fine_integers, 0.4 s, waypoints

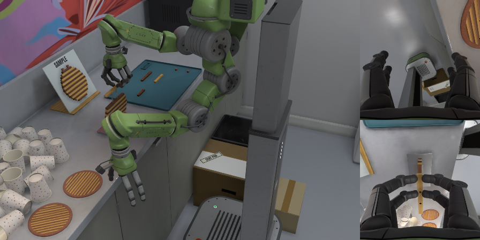R 501 125 181, 0 -1 -100, -100 0 0, 6, tips 19 -11 130, 18 11 131, -18 11 131, -18 -12 131. L 251 517 43, 0 0 -100, 87 -50 0, 126, tips 18 74 147, 18 -74 147, -18 -74 147, -18 74 147. Base. Camera -308 1288 940, 34 -75 -56, -92 -40 -3
50059,12483,18090,22168,-22207,58,632,1855,-1131,13029,1842,1101,13066,-1842,1109,13074,-1842,-1150,13096,25099,51727,4293,27170,15732,-15,12610,1842,7400,14658,1842,-7407,14654,-1842,-7407,14654,-1842,7407,14654,0,0,0

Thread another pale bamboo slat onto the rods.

50070,12521,17567,22253,-22245,-68,0,1853,-88,12366,1842,-651,11917,-1842,-640,11927,-1842,699,11937,25119,51775,4252,27176,15736,-15,12610,1842,7400,14657,1842,-7407,14654,-1842,-7407,14654,-1842,7407,14654,23,-3,0
